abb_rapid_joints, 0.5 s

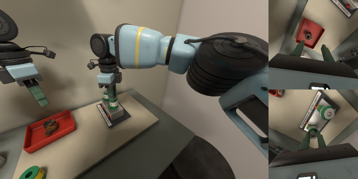R joints 151 -1 -105 56 119 -93 163, 591 16 131, 0 0 -100, 95 -32 0, 24. L joints 149 41 -87 86 107 -109 3, 551 254 181, -1 0 -100, -71 -71 1, 58. Torso joints 260. Base. Camera 246 -17 364, 85 -16 -51, -19 -98 0
T_ROB_R: MoveAbsJ [151.5,-1.0,-105.0,56.1,119.5,-92.5,163.0], vmax, fine, tool0;
T_ROB_R: g_MoveTo 24.3;
T_ROB_L: MoveAbsJ [148.6,41.0,-86.8,85.6,106.7,-109.3,3.1], vmax, fine, tool0;
T_ROB_L: g_MoveTo 58.1;
Set_torso [259.9];
Set_base [0.0,0.0,0.0];

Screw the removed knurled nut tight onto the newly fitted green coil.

T_ROB_R: MoveAbsJ [149.3,-0.5,-100.2,56.2,114.9,-94.8,121.9], vmax, fine, tool0;
T_ROB_R: g_MoveTo 39.3;
Set_base [-0.2,-0.1,0.0];
